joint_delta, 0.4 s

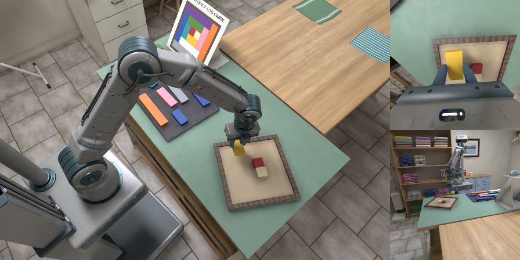R joints 10 35 -28 99 21 51 77, 508 -270 120, 0 0 -100, 82 -57 0, 39. Torso joints 555. Base. Camera 64 -461 973, 38 35 -86, 69 -73 1

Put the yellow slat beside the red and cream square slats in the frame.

R571536497434509534457496 B500500500
